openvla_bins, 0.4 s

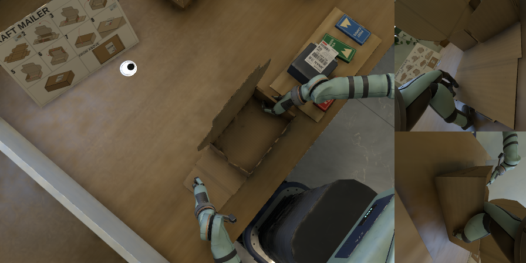R 245 -104 1448, -47 -31 83, -63 77 -8, 5, tips 9 31 104, 17 49 104, 4 49 105. L 4 207 1409, -15 12 98, 26 96 -8, 28, tips 11 -12 91, 13 -68 91, 5 -37 62. Base. Camera 1422, 0 -21 -98

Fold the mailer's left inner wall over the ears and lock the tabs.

128 128 128 128 128 128 1 128 128 128 128 128 128 128 128 128 131 124 123 158 154 123 90 129 128 128 128 128 128 128 128 128 128 128 128
